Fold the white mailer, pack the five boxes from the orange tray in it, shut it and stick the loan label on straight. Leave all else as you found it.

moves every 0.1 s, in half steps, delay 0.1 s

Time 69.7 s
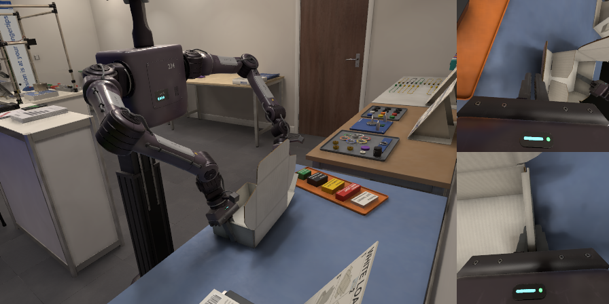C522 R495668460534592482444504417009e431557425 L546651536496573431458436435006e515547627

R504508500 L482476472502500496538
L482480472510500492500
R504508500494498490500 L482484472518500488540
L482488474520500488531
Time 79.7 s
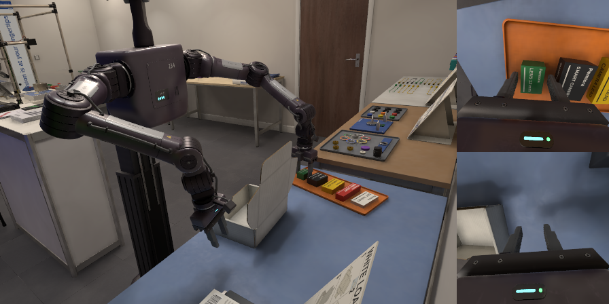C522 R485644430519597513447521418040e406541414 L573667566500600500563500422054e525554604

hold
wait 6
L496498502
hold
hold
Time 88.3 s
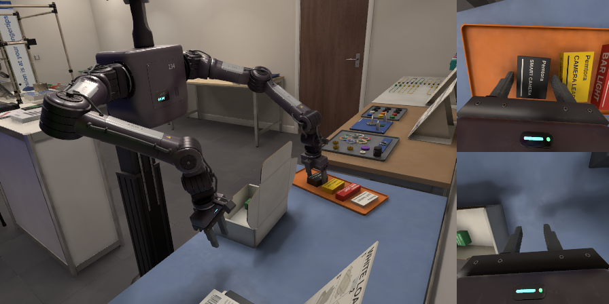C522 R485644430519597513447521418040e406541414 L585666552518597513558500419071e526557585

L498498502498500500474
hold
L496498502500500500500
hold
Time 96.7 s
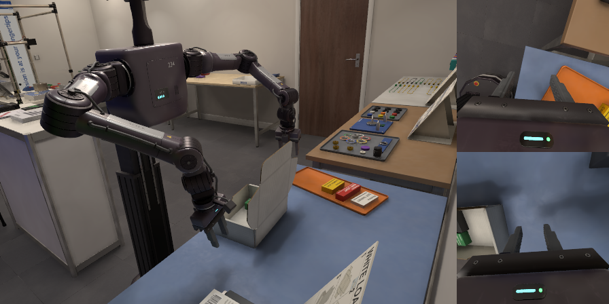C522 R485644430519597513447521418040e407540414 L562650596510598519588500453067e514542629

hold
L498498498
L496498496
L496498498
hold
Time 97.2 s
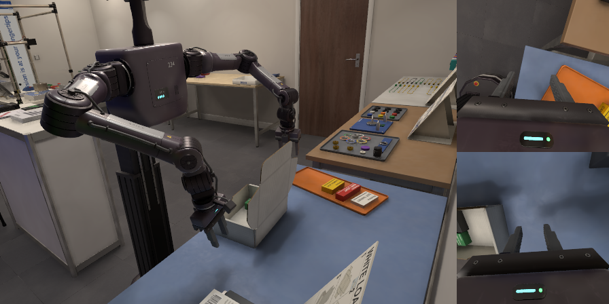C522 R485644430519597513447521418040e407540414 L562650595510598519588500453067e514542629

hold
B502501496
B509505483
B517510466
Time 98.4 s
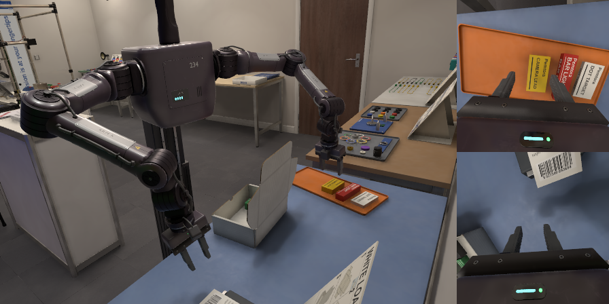C522 R471645407522597506423521439040e392540417 L597651538516598515568500427067e562542589

hold
hold
hold
hold
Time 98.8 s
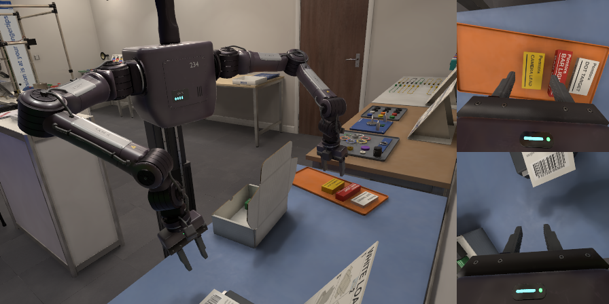C522 R470644407522597505423521440040e391540418 L598650537517597515567500426067e565542585

hold
hold
hold
hold
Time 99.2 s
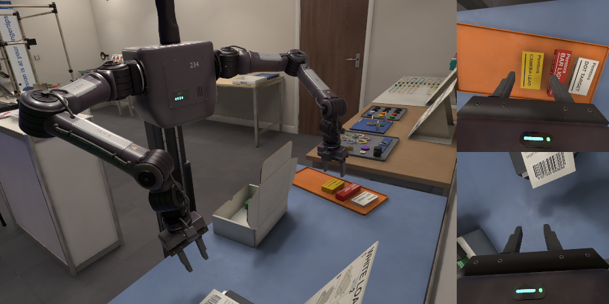C522 R471645407522597506423521440040e392540418 L598651537516597515567500426067e565542585

hold
Re500508500 L498524502e502520490
L498552502e504530478
L496558502e504526474
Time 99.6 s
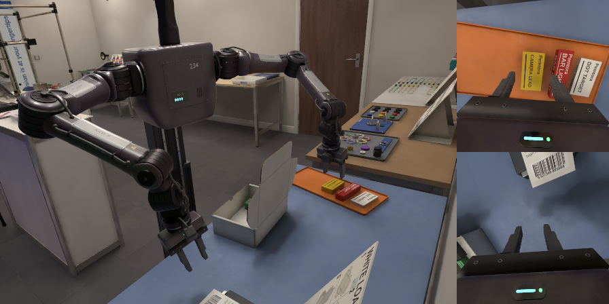C522 R470645407522597506423521440040e391540418 L598655537516597515567500426067e565544584

L498552502e504520472
L498542502
L496528500
L496512502
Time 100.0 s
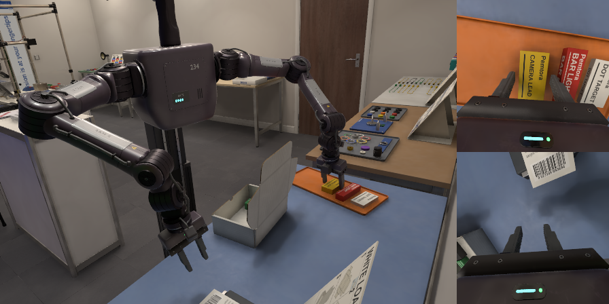C522 R471644407522597506423521440040e391541418 L598666537516597515567500426067e565548580

L498502502
hold
L498498500500500500474
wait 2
L498498502
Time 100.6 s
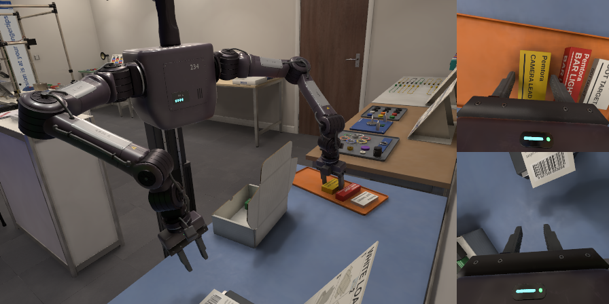C522 R471644407522597506423521440040e391541418 L598667537516597515567500426067e566549579

hold
hold
hold
hold
L496446502500502500500
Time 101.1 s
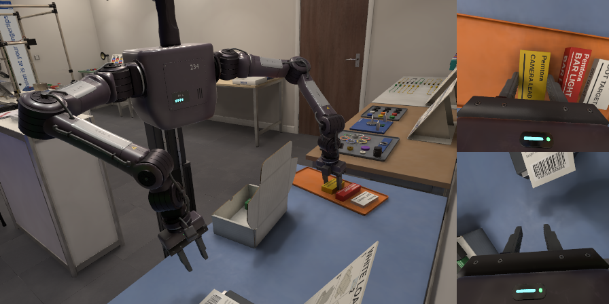C522 R471644407522597506423521440040e391541418 L598667537516597515567500426051e565549579

L492394502500508500500
L470384506498526500500
L442396509498542498500
L420412505498546498500
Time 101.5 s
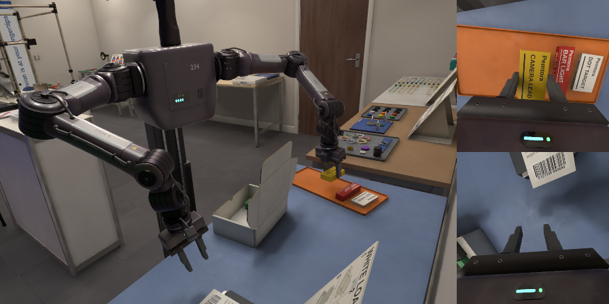C522 R471644407522597506423521440040e391541418 L595650538518598513560500420051e563543589

L404426501500544498500
L394442491502538498500
L388454483502532500500
L384464475500526500500
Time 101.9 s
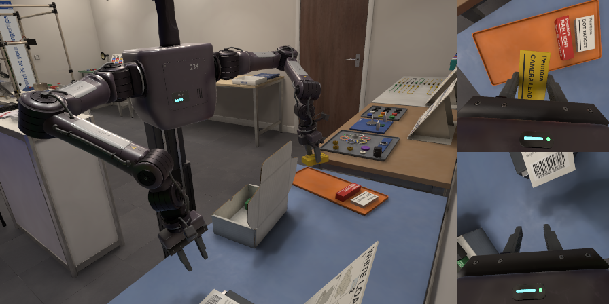C522 R471644407522597506423521440040e391541418 L575633537523597505531498405051e557539602

L382472469500520500500e529498450
L384482463500516500500e543492414
L391486455500516500500e549478377
L395490447502516500500e544472336
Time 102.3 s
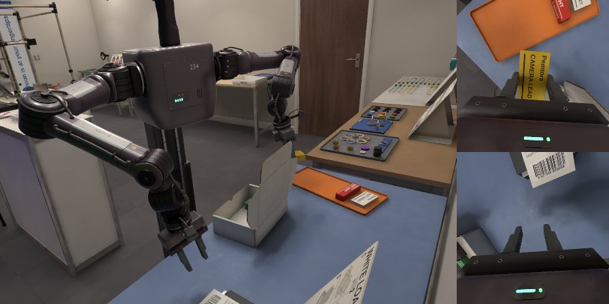C522 R471644407522597506423521440040e391541418 L550627530524597501515498401051e562538593

L401494443502516500500e524470316
L405500433502520500500e500478314
L411502425502522500500e472464316
L417506413500524502500e446442329
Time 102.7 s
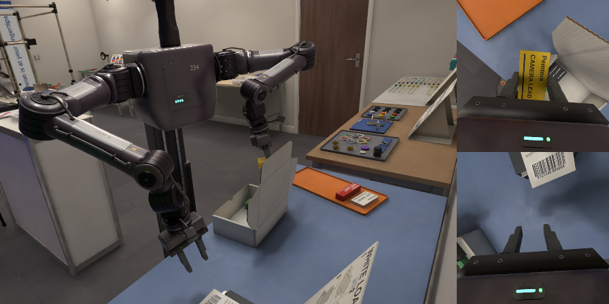C522 R470645407521597506423521440040e391541418 L528626517524597500502499400051e568533554

L429510403500530502500e426434355
L441512395500534502500e429456391
L451516391500538502500e443492421
L461524390498540502500e457514442
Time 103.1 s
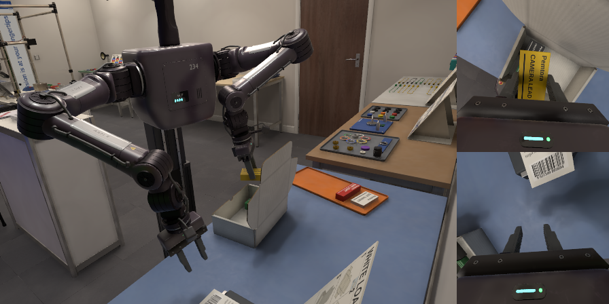C522 R470645406522597506423521440040e391541418 L512628495523597496480500402051e553521520

L469534390498542502500e467534454
L479558410500538502500
L489584440500530502500
L494604470498518502500
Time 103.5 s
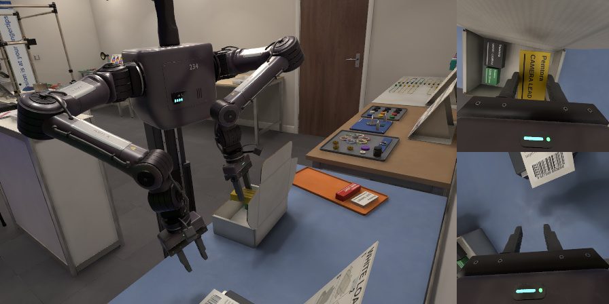C522 R470644406522597506423521440040e391541418 L505637472520598490452501412051e544527508

L500612494
L502596504498502500500
L502568506e496562504
L502540506e500546508
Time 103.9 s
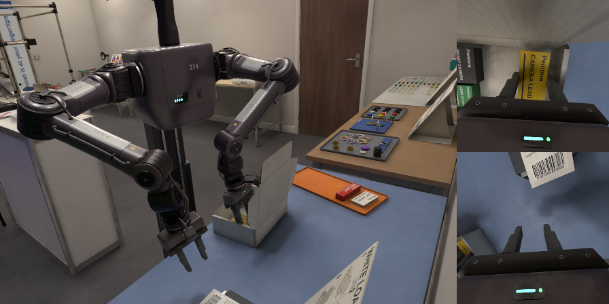C522 R470644406522597506423521440040e391541418 L504660467518598488445500417051e540543504

L502518504e502522506
L500504502
hold
hold
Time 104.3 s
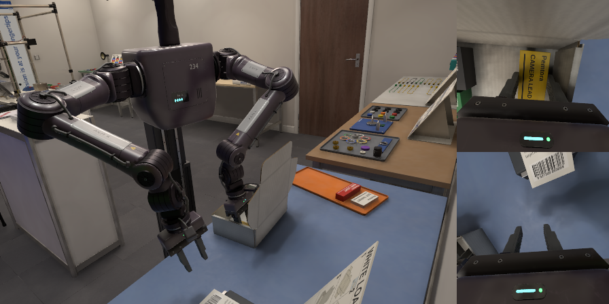C522 R470644406522597506423521440040e391541418 L504666468518598488445500417051e540549505

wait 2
L502498504
L504500506
hold
L500498504
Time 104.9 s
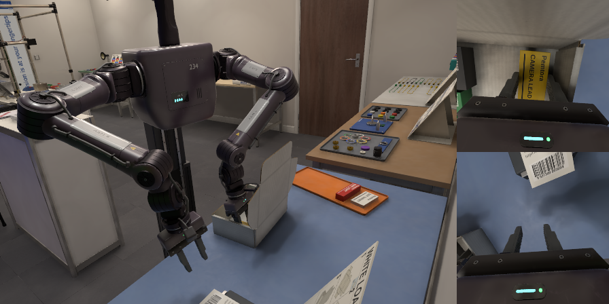C522 R470644406522597506423521440040e391541418 L505666468518598488445500417051e540549506

hold
hold
L500498502498500500515
L500498502498500500505
hold
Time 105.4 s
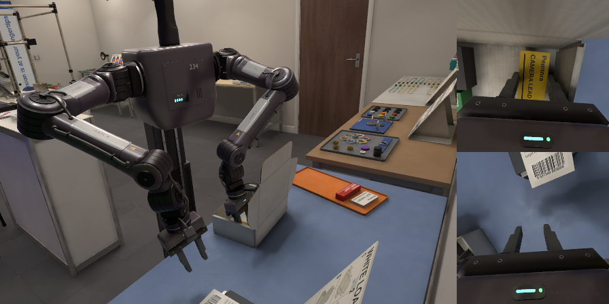C522 R470644406522597506423521440040e391541418 L504666468518598487445499417051e540549506

hold
hold
hold
hold
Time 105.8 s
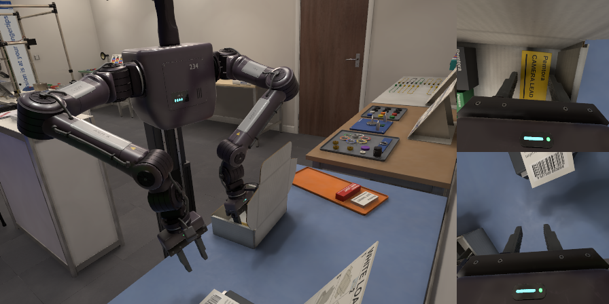C522 R470644406522597506423521440040e391541418 L505666468518597487445499417055e540549506

hold
L500484504
L500436504
L502394506500498500500
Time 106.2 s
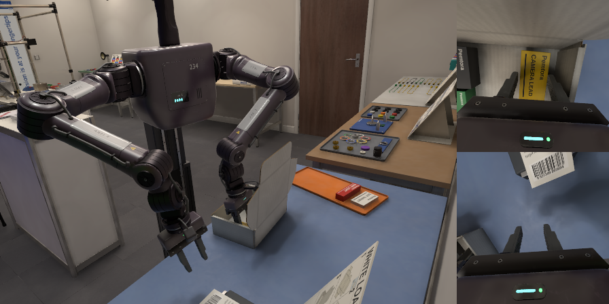C522 R470645406522597506423521440040e391541418 L504663468518598487445499417056e541548506

L504384520500494500500e524428518
L507398544500490500500e530436528
L517426580500488500500e541452546
L525450606498486500495e547466559
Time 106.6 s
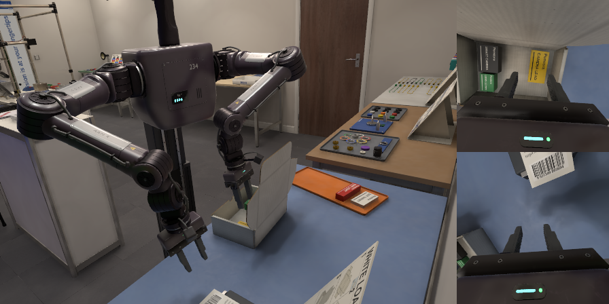C522 R470644406522597506423521440040e391541418 L506640475519597487449499414056e547534511

L533464618498484502500e551474573
L539472618500484502500
L549476617500482504505
L549480601498482504500
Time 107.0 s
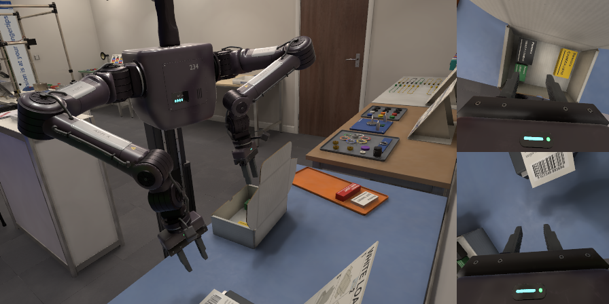C522 R470644407522597506423521440040e391541418 L514632500519598488459497409051e558527527

L533488564498488502500
L520496532500494502500
L514498518500494502500
L514496516500494502500e504492534
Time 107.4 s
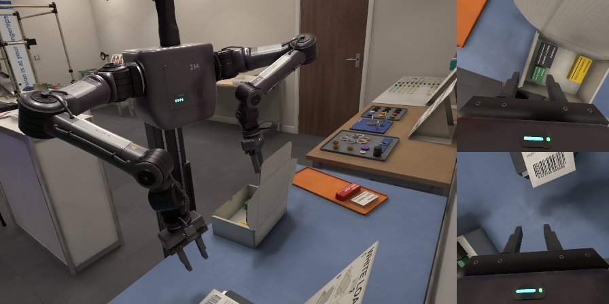C522 R471644407522597506423521440040e391541418 L521630512517598488468494406051e566526548

L516496518500494500500e504486532
L514496520500494502500
L510496516498496502500e507528556
L512496518498496502500e509566580
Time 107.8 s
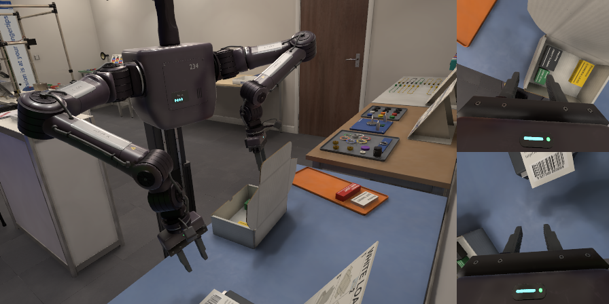C522 R470644406522597506423521440040e391541418 L524629515516598488472493404051e567524556

L510496516498494504500e503588592
L522496522500492502500e489584592
L556496541500484502500e473538628
L583494551498474506500
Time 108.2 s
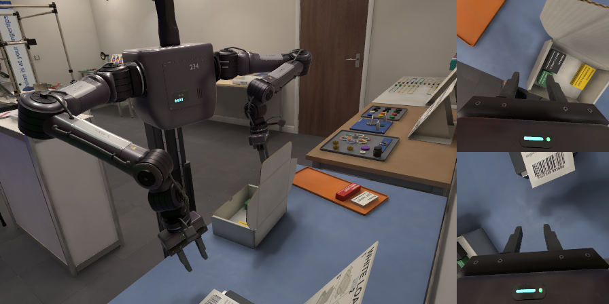C522 R470644407522597506423521440040e391541418 L528628520515598489477493403051e567541576

L599496549496468510500
L610502539496464510500
L616508525498462512500
L618512511498462512500
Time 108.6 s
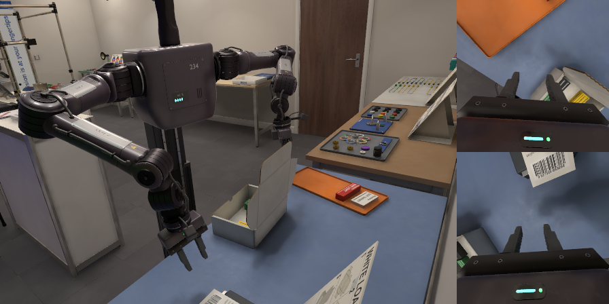C522 R470644407522597506423521440040e391541418 L551628530510599490503490401051e556539605

L618518501500464510500
L616522493502466508500
L614526489502466508500
L612530485504466506500
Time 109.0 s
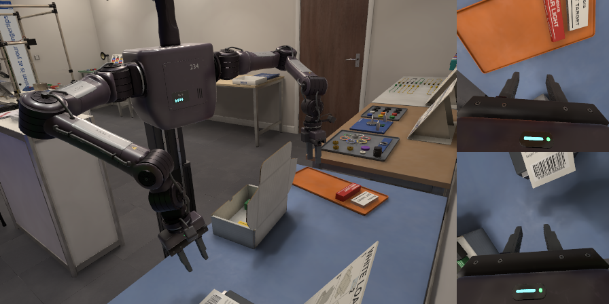C522 R471644407522597506423521440040e391541418 L578633529504600492531491405051e557539603

L608538481504466506500e541510414
L604544479506466506500
L588550481506468502500
L562558485508472500500
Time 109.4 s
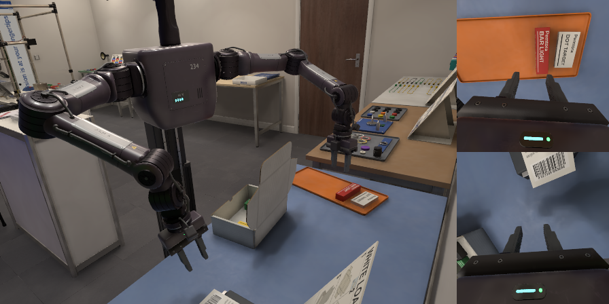C522 R471644407522597506423521440040e391541418 L603643525499600497555497416051e565541586

L534542492506482500500
L508514498
hold
L496498502
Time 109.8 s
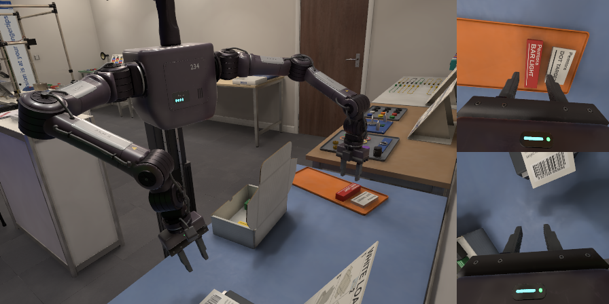C522 R471644407522597506423521440040e391541418 L609650523499600500564501423051e567546574

L498500502500500498500
L498500500
hold
L496516500
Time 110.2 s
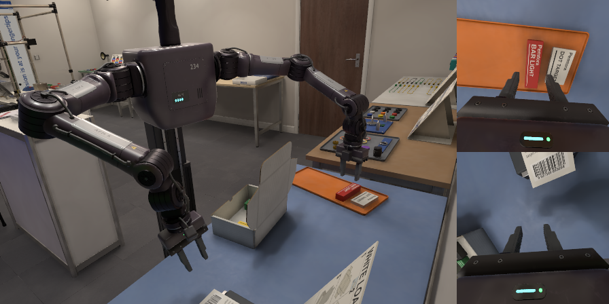C522 R471644407522597506423521440040e391541418 L609650523500600500564500423051e567546574

L496542500500502500500
L496556500
L496556500
L496546500
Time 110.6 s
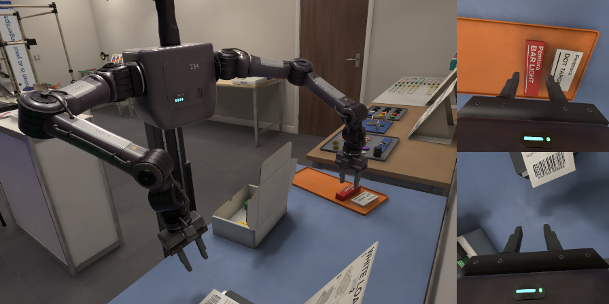C522 R471644407522597506423521440040e391541418 L609660523499600500563500422051e567550571

L498532500
L498516502
hold
hold
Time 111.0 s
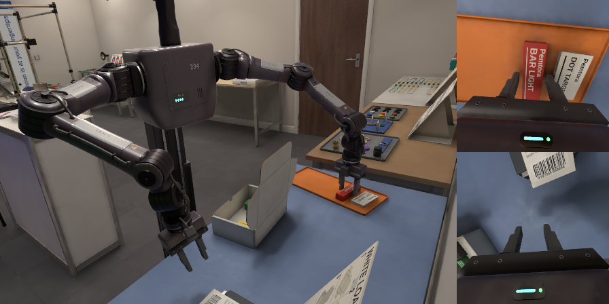C522 R471644407522597506423521440040e391541418 L609666523499600500563500422051e566554567

L498498502500500500476
L498498500
hold
hold
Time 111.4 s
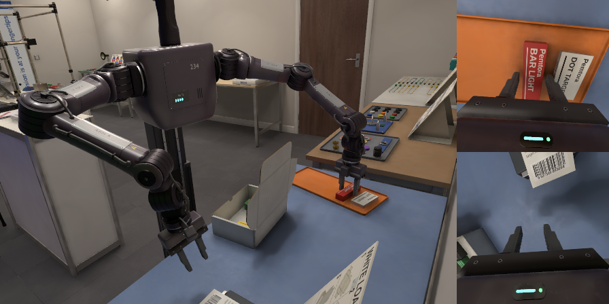C522 R471644407522597506423521440040e391541418 L609666523499600500563500422051e566554567

hold
hold
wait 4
L496496500
L494496500
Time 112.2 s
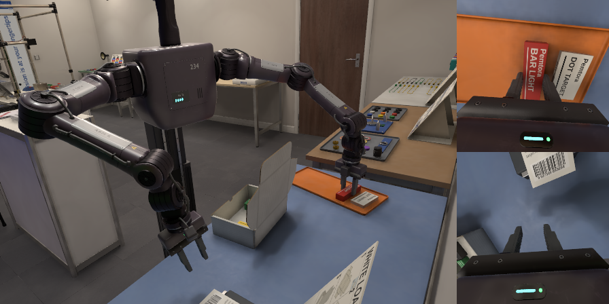C522 R471644407522597506423521440040e391541418 L609666523499600500563500422035e566554567

hold
hold
L494442502
L484390506
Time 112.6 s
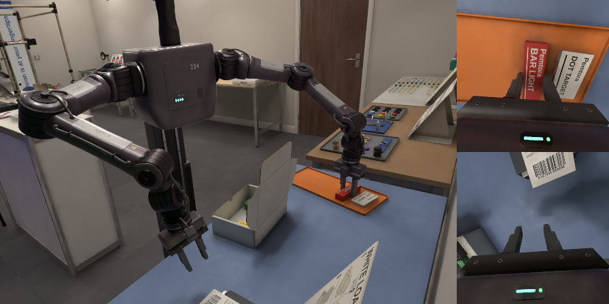C522 R471644407522597506423521440040e391541418 L608665523499600500563501422035e566554567

L452386515500498500500
L416406525500496502500
L398420531
L390432533500498502500
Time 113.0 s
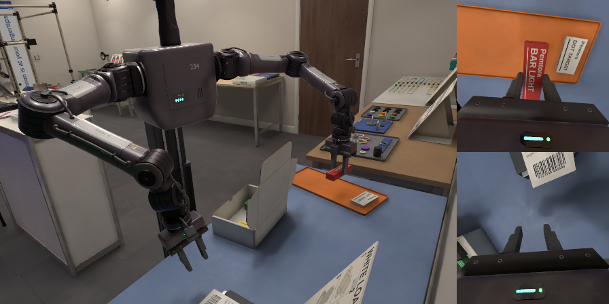C522 R471644407522597506423521440040e391541418 L596642527500600499564500423035e565543584

L384442533502496502500
L382450533502492502500
L378458525502490502500
L374466511502488500500
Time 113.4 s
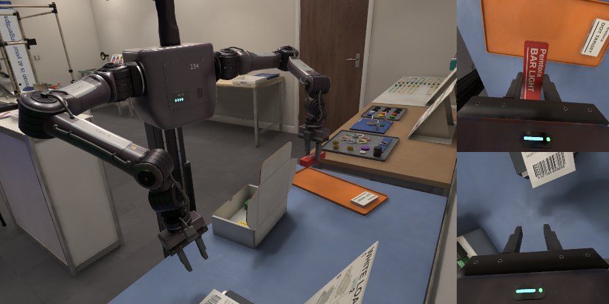C522 R471644407522597506423521440040e391541418 L571630533499600500568500426035e558539601

L372480487500488500500
L376492465500488500500e531506448
L383502445502488500500e549508407
L391506431500490500500e551508375
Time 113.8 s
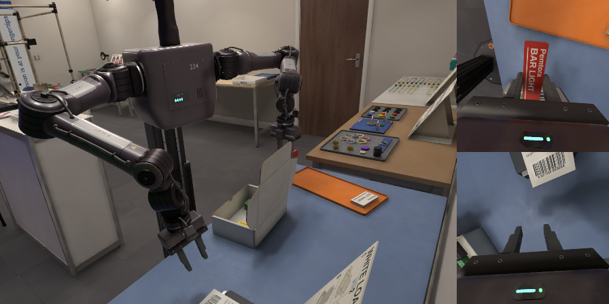C522 R470644407522597506423521440040e391541418 L544626529500600500574500433035e559539599

L393510423500492502500e546494347
L395510421500492502500e530476324
Re502500500 L399512419500492500500e504470316
Re502500500 L401516417498492500500e480476320
